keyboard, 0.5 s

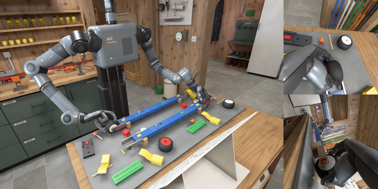R -209 516 671, 74 57 -36, 67 -56 48, 62, tips 16 7 124, 27 86 125, 6 85 124, -14 43 57. L 387 514 883, 16 63 -76, -74 -44 -52, 62, tips 16 -7 124, 27 -84 125, 6 -87 124, -14 -43 56. Base. Camera 576, -3 45 89, 100 6 0

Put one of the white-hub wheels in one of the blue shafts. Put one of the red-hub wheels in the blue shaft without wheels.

R> f7 x15 thumb 0 -6 1 index 0 4 1 middle 0 2 1 L> f7 x15 thumb 0 6 0 index 0 -3 0 middle 0 -3 1
